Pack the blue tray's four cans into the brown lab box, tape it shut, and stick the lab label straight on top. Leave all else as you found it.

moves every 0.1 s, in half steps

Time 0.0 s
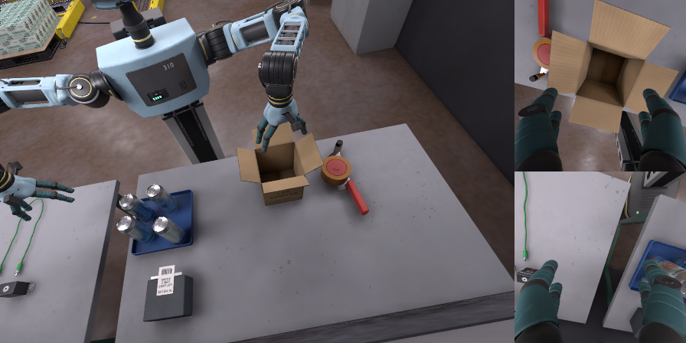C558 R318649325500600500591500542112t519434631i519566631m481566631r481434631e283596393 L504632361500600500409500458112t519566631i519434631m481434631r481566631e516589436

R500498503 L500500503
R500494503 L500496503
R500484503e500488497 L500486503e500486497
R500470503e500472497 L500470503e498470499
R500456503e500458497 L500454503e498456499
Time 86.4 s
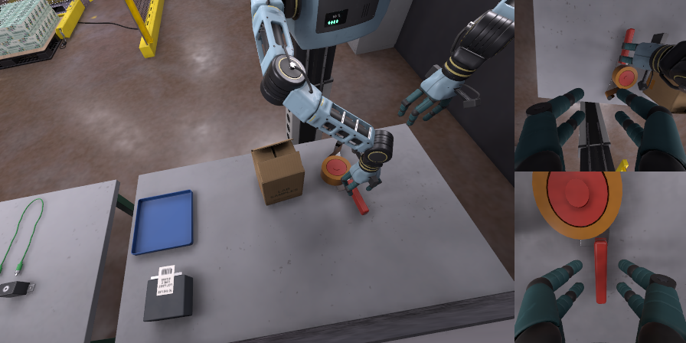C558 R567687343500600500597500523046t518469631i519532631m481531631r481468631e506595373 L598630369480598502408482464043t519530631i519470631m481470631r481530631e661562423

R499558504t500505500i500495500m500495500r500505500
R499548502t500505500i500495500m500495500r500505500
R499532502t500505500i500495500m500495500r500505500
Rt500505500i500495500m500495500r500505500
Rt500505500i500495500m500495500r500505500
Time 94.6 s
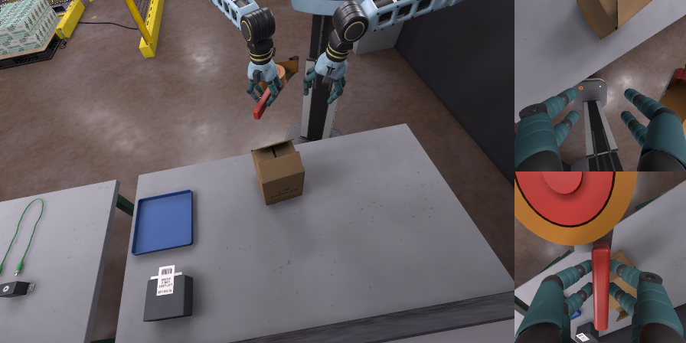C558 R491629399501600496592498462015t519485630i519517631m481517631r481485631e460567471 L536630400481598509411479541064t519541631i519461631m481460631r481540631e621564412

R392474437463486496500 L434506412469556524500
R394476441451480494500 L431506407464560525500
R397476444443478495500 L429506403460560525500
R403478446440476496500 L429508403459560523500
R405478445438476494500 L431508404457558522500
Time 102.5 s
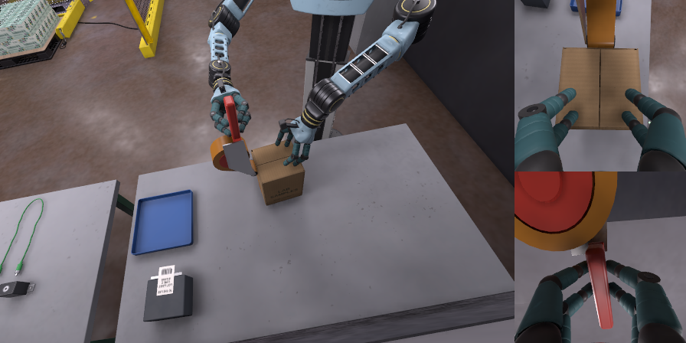C558 R475608353525499403597496525015t517482631i519513630m481517631r481486630e459608482 L508654361452587487474500596066t519541631i519459631m481459631r481540631e594589415

R569476516492498529500
R575480518492498529500
R579488519491498531500
R581498521492498532500 Lm500494499
R581500521491498534500
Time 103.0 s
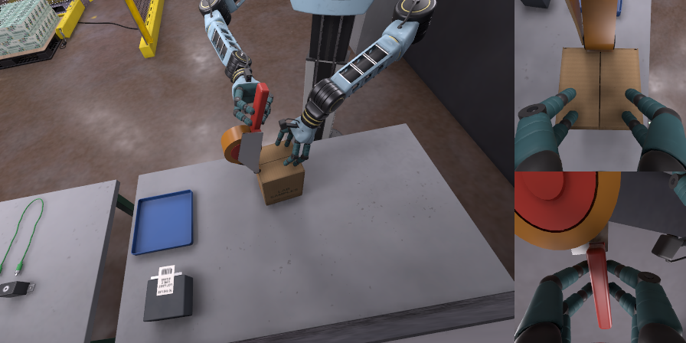C558 R491605357526499403594523525015t518482631i519513630m481517631r481486630e453598482 L508654361452587487474500596066t519541631i519459631m481458631r481541631e594589415

R579504522494498531500 L513504506
R577508523495500522500 L530492511r500508500
R575510521498500516500 L558474518e579470478
R575510521497500513500 L584456523500502500500m500503500e603456477
R577508523497498513500 L606446531m500505500r500497500
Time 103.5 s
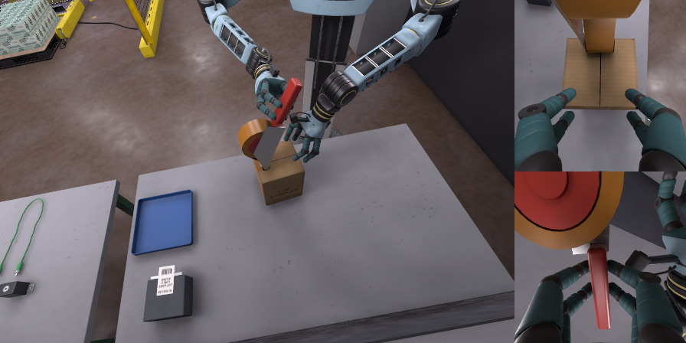C558 R505606360526499403589539523015t518483631i519514630m481517630r481486631e453590479 L515650363452586486474501596066t519541631i519459631m481454630r481548631e605585411

R578508524497498513500 L619448533r500494500
R578510524498500512500 L622450536r500493500
R578510521497500510500e528494471 L621454540m500502501
R577510523497500510500 L621460547502500497500
R577510523497500510500 L619464553504500495500
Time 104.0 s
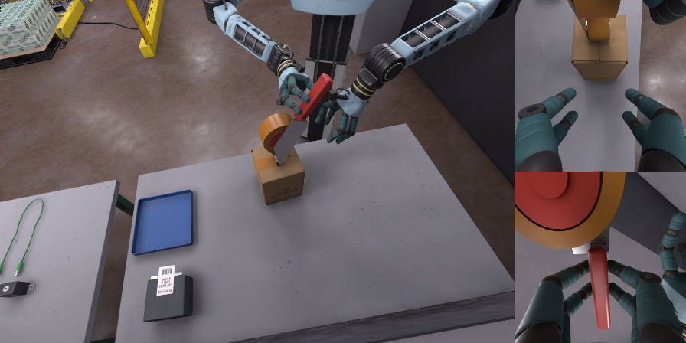C558 R521608365526499403585548522015t518483631i519514630m481517630r481485631e458588473 L541640370452586486474501597066t519541631i519459631m481459631r481542631e634577413

R578512524497500510500 L615468561502500494500
R577510523497500510500 L615472568503502492500
R568510521498500509500 L611478575505502491500
R555510518498498509500 L609480579506502489500
R544508515498498509500e525498481 L606482579506500489500
